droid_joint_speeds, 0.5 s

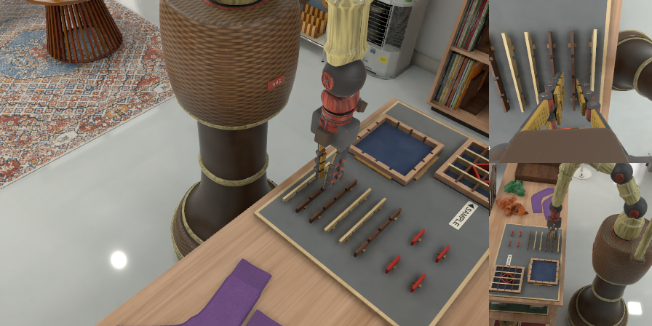R joints 11 35 31 105 -1 8 74, 484 -89 79, 1 0 -100, -100 -10 -1, 22. Torso joints 394. Base. Camera 918 -680 843, -55 44 -71, 63 78 0

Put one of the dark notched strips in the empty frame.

[0.00, 0.01, 0.00, -0.01, 0.00, -0.01, 0.00, 0.84, 0.000, 0.000, 0.000, 0.000]
